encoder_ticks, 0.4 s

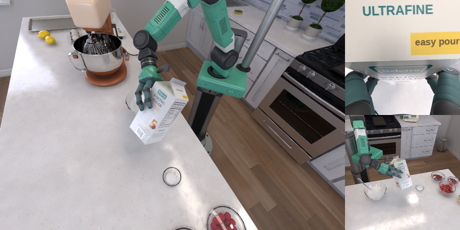R joints 43 29 103 74 59 -81, 583 -205 222, 72 46 -52, 69 -37 62, 91, tips 18 -55 147, 18 52 147, -18 52 147, -18 -55 147. Torso joints 835. Camera 942 -56 652, -62 -14 -77, -32 94 9
2538,2382,3225,2887,2724,1126,91,18,-55,147,18,52,147,-18,52,147,-18,-55,147,835

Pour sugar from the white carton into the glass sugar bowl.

2658,2472,3183,2971,2827,836,76,18,-38,147,18,25,145,-18,26,146,-18,-27,146,835
